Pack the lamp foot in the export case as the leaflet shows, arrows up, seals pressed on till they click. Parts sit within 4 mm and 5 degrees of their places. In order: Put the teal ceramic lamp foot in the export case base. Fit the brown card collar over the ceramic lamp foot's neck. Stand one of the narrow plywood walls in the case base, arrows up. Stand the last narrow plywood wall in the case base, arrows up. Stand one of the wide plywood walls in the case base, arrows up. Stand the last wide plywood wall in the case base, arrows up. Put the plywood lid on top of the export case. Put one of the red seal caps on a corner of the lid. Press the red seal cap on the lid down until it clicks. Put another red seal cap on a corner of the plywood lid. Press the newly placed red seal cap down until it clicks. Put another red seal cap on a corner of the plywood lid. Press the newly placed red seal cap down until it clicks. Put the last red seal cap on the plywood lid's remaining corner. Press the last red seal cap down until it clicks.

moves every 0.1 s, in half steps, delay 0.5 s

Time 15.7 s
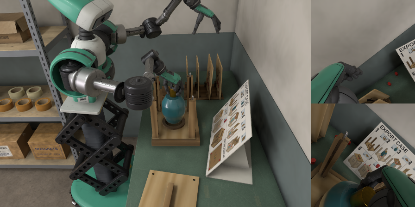C534 R516669518500600500600500492027t515524624i523567626m505566625r490543556l478542551e481614435 L560609564500600500400500508096t515512623i521394624m504394625r487393622l472396602e491616613

hold
hold
Lr500502500
Li501500500m501500500r500520501l501508504
Li502500500r501552487l503537506
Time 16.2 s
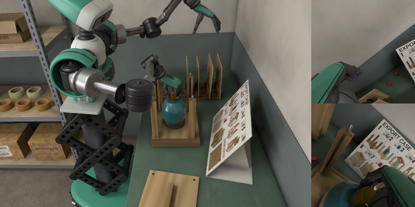C534 R516673518500600500600500492027t515524624i523567626m505566625r490543556l478542551e481616435 L560609564500600500400500508096t515512623i521394624m504394625r487393622l472396602e491616613

Li502500500m502500500r502563458l507561486
Lr502543447l506555457
Lr502515460l505527453
Li501500500r501501486
Lr500500498l500499493
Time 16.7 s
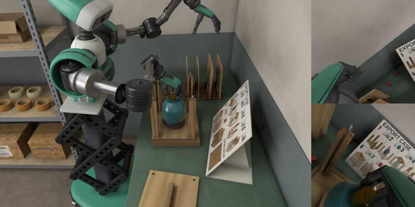C534 R516673518500600500600500492027t514524624i523567626m505566625r490543556l478542551e481616435 L560609564500600500400500508096t515512623i522395624m505394625r488417621l473408608e491616613

R496508499t502525492i499485496m500487495 L498502501500502500500t500498501i500506501m500503500r500500497l500499497
R496506499t500509498i500495499m500496499 L488516501500508500500t500492501i500511501m500508500
R496502499t500499500i500501500m500501500 L478534504500516500500t500489501i500514501m500512500
Rt500498500i499501500m500501500 L467558509500526500500t500488501i500512500m500512500
R498496499t500498500i499501500m500501500 L455576511500536500500t500488500i500511500m500512500
